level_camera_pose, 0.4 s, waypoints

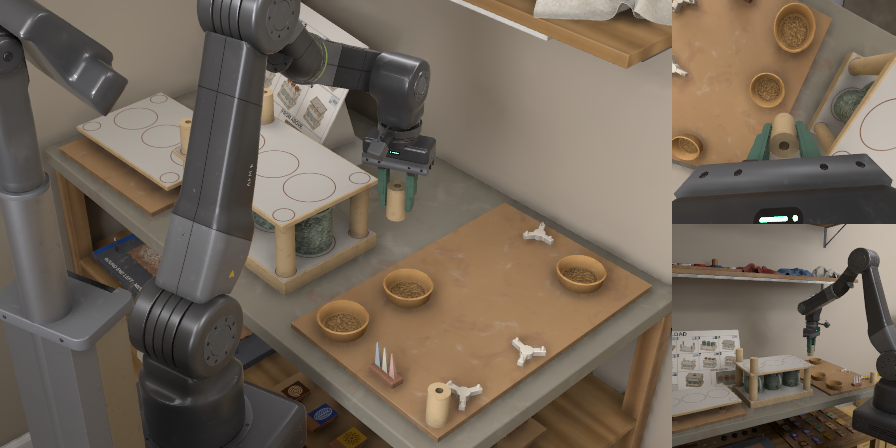R 107 965 1411, 0 100 -1, -93 1 36, 33. Base. Camera 1142, 0 58 81, 100 -1 0
R527741603500600499407501536033 B500500500

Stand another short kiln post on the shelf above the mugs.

R515734623500600500406500533000
